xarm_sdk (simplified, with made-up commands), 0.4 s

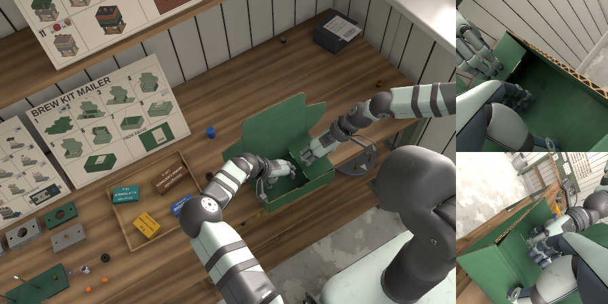R 483 -157 920, 21 7 -97, 4 100 8, 51, tips 12 9 104, 17 72 105, 3 73 105, -10 74 102. L 498 -36 865, 1 0 -100, 6 100 0, 60, tips 13 -4 105, 18 -77 105, 4 -76 105, -10 -79 103. Base. Camera 3 256 2030, 50 -15 -85, -48 -87 -13
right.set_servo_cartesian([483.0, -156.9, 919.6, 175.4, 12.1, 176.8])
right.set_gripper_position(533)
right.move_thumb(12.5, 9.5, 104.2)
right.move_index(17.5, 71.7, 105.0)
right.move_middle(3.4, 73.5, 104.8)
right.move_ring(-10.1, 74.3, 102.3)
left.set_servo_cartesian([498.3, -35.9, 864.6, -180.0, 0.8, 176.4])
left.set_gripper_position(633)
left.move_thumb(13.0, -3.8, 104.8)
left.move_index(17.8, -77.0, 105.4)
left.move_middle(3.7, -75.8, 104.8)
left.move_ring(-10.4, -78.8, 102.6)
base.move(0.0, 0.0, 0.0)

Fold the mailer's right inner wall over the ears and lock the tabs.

right.set_servo_cartesian([483.6, -162.5, 895.3, 175.3, 12.0, 176.9])
right.set_gripper_position(416)
right.move_thumb(13.3, 17.1, 104.2)
right.move_index(17.3, 66.0, 105.3)
right.move_middle(3.3, 70.9, 105.1)
right.move_ring(-10.5, 66.5, 102.3)
left.set_servo_cartesian([496.8, -32.5, 853.0, -180.3, 0.3, 176.4])
left.set_gripper_position(677)
left.move_thumb(12.9, -1.8, 104.9)
left.move_index(17.9, -78.0, 105.3)
left.move_middle(3.6, -77.6, 105.2)
left.move_ring(-10.3, -78.2, 102.5)
base.move(0.0, -0.1, 0.0)
